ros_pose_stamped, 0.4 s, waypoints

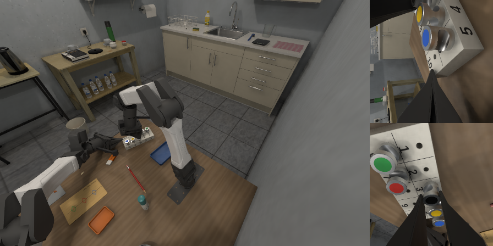R 395 -321 53, 9 24 -97, -93 36 1, 22. L 466 -255 31, 16 -90 -40, -7 40 -92, 0. Camera -110 -65 649, 44 -57 -70, -79 -61 0
right_pose: {position: {x: 0.3952, y: -0.3205, z: 0.0532}, orientation: {x: -0.560, y: 0.819, z: 0.074, w: 0.103}}
right_gripper: {position: 0.0215}
left_pose: {position: {x: 0.4662, y: -0.2546, z: 0.0314}, orientation: {x: -0.074, y: 0.834, z: -0.544, w: 0.051}}
left_gripper: {position: 0.0000}

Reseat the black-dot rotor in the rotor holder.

right_pose: {position: {x: 0.3952, y: -0.3205, z: 0.0629}, orientation: {x: -0.560, y: 0.819, z: 0.074, w: 0.103}}
right_gripper: {position: 0.0114}
left_pose: {position: {x: 0.4664, y: -0.2545, z: 0.0315}, orientation: {x: -0.074, y: 0.834, z: -0.544, w: 0.050}}
